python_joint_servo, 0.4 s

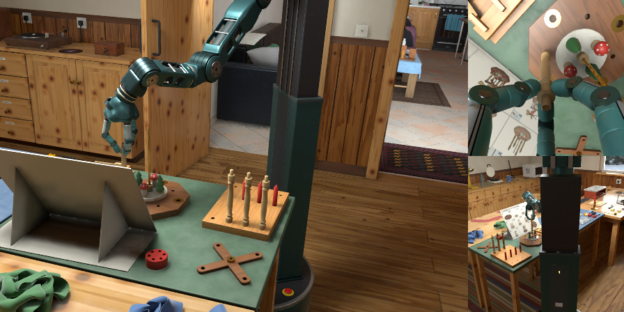R joints -37 43 59 -31 -77 -128, 567 295 976, 0 0 -100, -97 25 0, 14, tips 0 -16 151, 13 8 151, -13 7 152. Torso joints 775. Base. Camera 657 1611 1502, -29 -88 -38, -95 29 5
arm.servo_j([-0.641, 0.753, 1.036, -0.541, -1.344, -2.240])
arm.gripper.move(0.014)
arm.move_thumb(0.000, -0.016, 0.151)
arm.move_index(0.013, 0.008, 0.151)
arm.move_middle(-0.013, 0.007, 0.152)
torso.move(0.775)
base.move(0.000, 0.000, 0.000)

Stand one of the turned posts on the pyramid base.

arm.servo_j([-0.641, 0.752, 1.011, -0.544, -1.322, -2.227])
arm.gripper.move(0.000)
arm.move_thumb(0.000, -0.003, 0.145)
arm.move_index(-0.003, -0.003, 0.141)
arm.move_middle(0.003, -0.004, 0.141)
